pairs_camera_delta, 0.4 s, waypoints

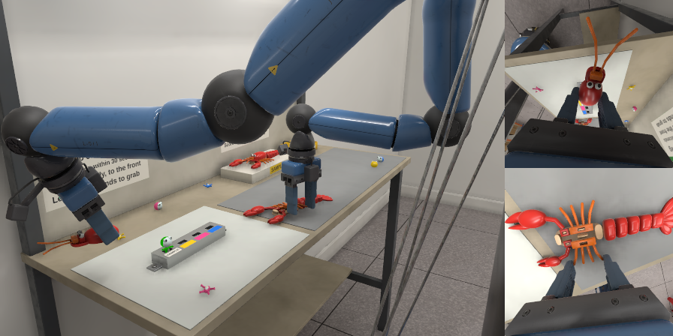R 125 97 1053, 3 96 28, 79 -19 58, 53. L -268 112 747, 28 75 61, -62 -34 71, 37. Base. Camera 428, -1 -96 -29

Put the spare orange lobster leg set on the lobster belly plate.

R: position x=+0 y=+10 z=+3 rotation rx=-0.7 ry=+0.5 rz=-0.2 grip=-2 | L: position x=+0 y=+0 z=+0 grip=-10 | base forward=+0 left=+0 turn_left=+0.0
